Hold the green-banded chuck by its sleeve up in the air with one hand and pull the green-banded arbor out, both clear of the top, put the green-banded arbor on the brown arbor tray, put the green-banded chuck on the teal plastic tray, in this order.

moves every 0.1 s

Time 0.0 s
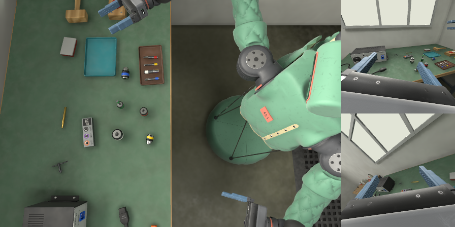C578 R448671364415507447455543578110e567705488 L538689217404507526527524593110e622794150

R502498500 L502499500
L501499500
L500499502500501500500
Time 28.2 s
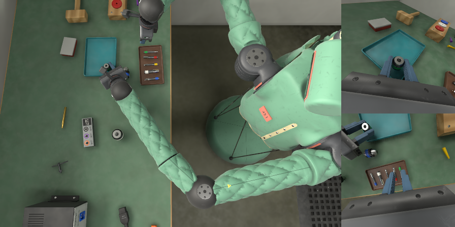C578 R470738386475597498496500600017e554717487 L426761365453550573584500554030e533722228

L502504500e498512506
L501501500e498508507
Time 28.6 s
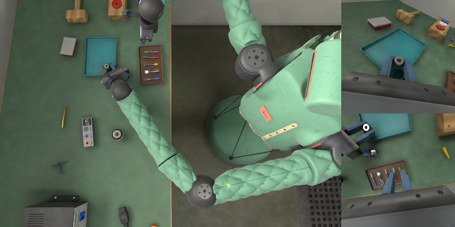C578 R470738387475597499496500600017e554717487 L426762365453550573584500554030e533723228

hold
hold
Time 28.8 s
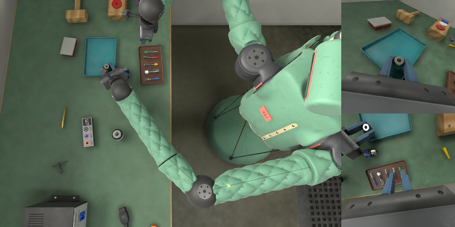C578 R470738386475597498496500600017e554717487 L426762365453550573584500554030e533723228

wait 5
L502498500
hold
hold
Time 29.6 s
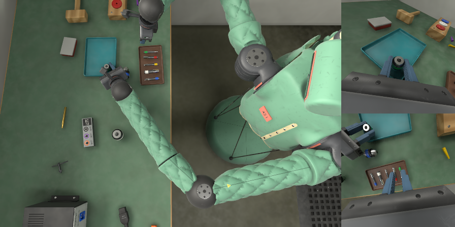C578 R470738386475597498496500600017e554717487 L426762365453550573584500555030e533723228

hold
L502498500500500500518
hold
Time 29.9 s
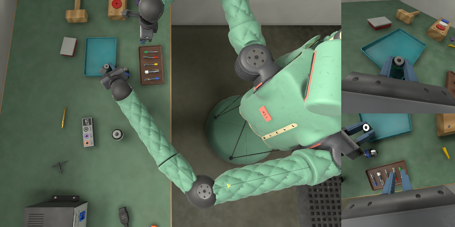C578 R470738386475597498496500600017e554717487 L426762365453550573584500555030e533723228

hold
hold
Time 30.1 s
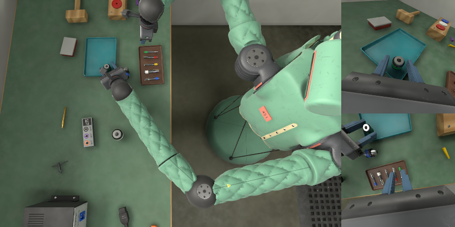C578 R470738386475597498496500600017e554717487 L426762365453550573584500554048e533723228

hold
hold
L505492495
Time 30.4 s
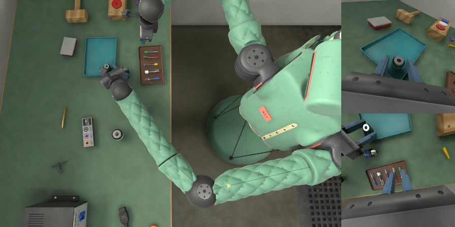C578 R470738387475597498496500600017e554717487 L426762365453550573584500554048e533723228

L508485489
L511476483
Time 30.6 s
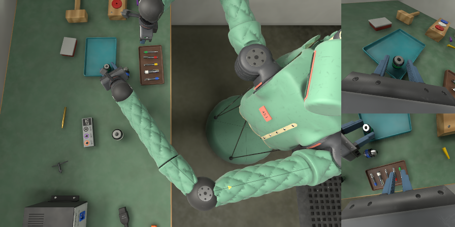C578 R470738387475597498496500600017e554717486 L427760363453550573584500555048e534721226

L515469481
L516461479
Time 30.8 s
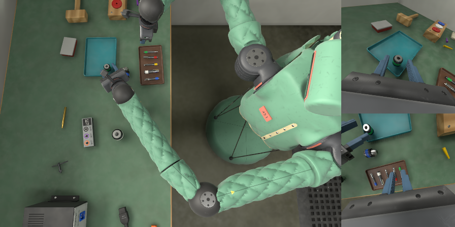C578 R470738386475597498496500600017e554717487 L430754359453550573584500555048e536717221

L516459480
L513464484
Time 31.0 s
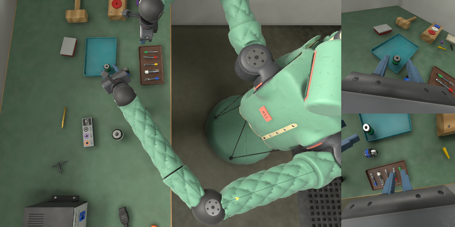C578 R470738386475597498496500600017e554717487 L433746355453550573584500555048e538712216

L510472488499500500500
L506483494
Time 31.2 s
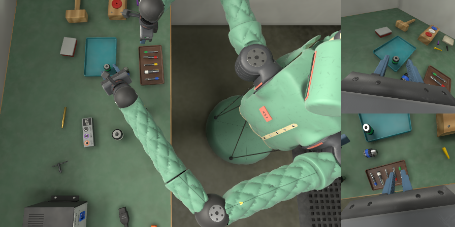C578 R470738386475597498496500600017e554717487 L435740352453550572584500555048e539708213

hold
hold
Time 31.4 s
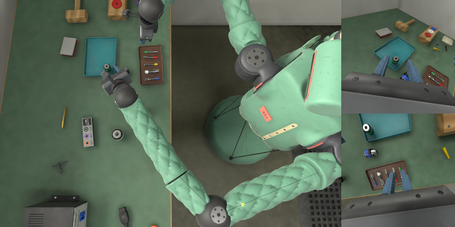C578 R470738387475597498496500600017e554717487 L435738352453551572584500555048e540707213

hold
hold
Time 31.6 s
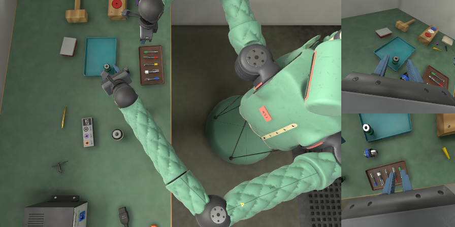C578 R470738386475597498496500600017e554717487 L435739352453551572584500555048e540707213

hold
hold
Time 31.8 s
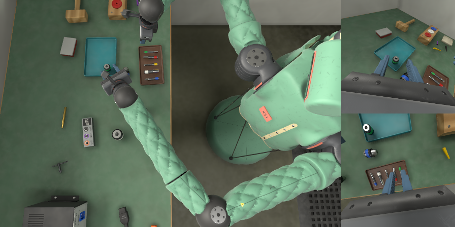C578 R470738386475597498496500600017e554717487 L435739352453551572584500555048e540707213

hold
hold
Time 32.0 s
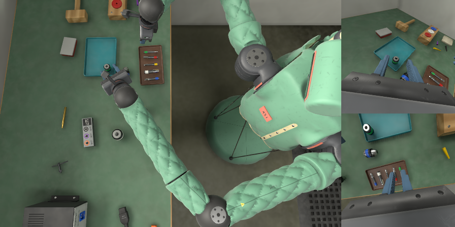C578 R470738386475597498496500600017e554717487 L435739352453551572584500555048e540707213

hold
hold
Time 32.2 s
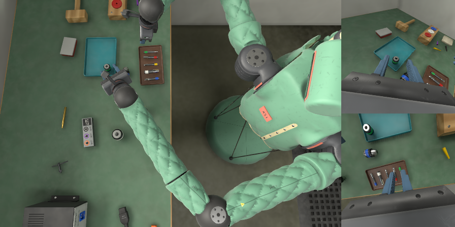C578 R470738386475597498496500600017e554717487 L435739352453551572584500555048e540707213

done
